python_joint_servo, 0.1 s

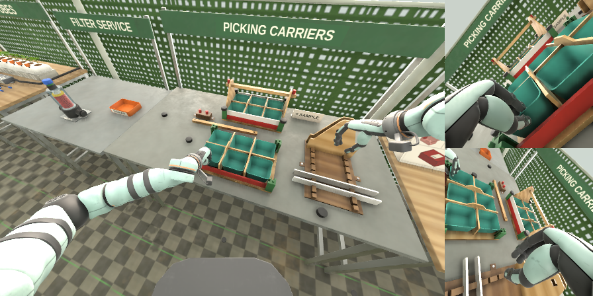R joints 78 109 -75 123 106 -49 29, 438 -360 242, 0 0 -100, 94 34 0, 19, tips 12 24 104, 17 55 106, 4 55 106. L joints 46 39 -57 110 26 -73 84, 518 57 66, 32 -12 -94, -90 29 -34, 0, tips 13 -31 104, 18 -43 106, 3 -45 105. Torso joints 254. Base. Head 0 42. Camera 135 -1 578, 66 0 -75, 0 -100 0
right.servo_j([1.354, 1.911, -1.301, 2.149, 1.849, -0.847, 0.505])
right.gripper.move(0.019)
right.move_thumb(0.012, 0.024, 0.104)
right.move_index(0.017, 0.055, 0.106)
right.move_middle(0.004, 0.055, 0.106)
left.servo_j([0.800, 0.677, -0.999, 1.927, 0.446, -1.267, 1.461])
left.gripper.move(0.000)
left.move_thumb(0.013, -0.031, 0.104)
left.move_index(0.018, -0.043, 0.106)
left.move_middle(0.003, -0.045, 0.105)
torso.move(0.254)
base.move(0.000, 0.000, 0.000)
head.move(-0.001, 0.734)

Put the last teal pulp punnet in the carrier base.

right.move_thumb(0.013, 0.023, 0.104)
left.servo_j([0.790, 0.670, -1.007, 1.909, 0.419, -1.244, 1.460])
left.move_thumb(0.013, -0.036, 0.103)
left.move_index(0.018, -0.040, 0.104)
left.move_middle(0.003, -0.044, 0.104)
